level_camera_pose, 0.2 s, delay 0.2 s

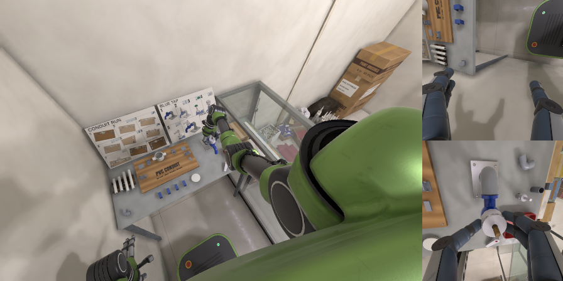R 6 845 631, 14 98 10, 82 -18 55, 31, tips 0 -25 144, 12 24 147, -12 24 146. L -295 789 3, -21 90 38, 43 43 -79, 126, tips 0 75 145, 12 -74 147, -12 -74 147. Camera 983, 0 80 60, 100 0 0
R502711408514598510582482555031t500500500i500500500m500500500 L426697251479590538543543421126t500500500i500500500m500500500

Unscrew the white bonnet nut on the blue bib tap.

R502711408500599517503483599017t500528487i500476491m500476491
